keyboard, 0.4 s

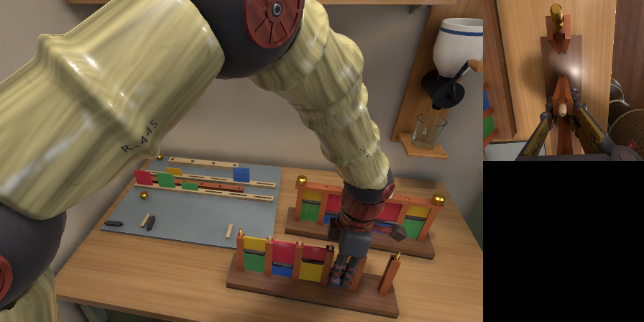R 213 610 412, -1 100 0, -21 0 -98, 16. Base. Camera 1490, -1 57 82, 100 2 0

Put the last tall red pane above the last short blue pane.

> r23
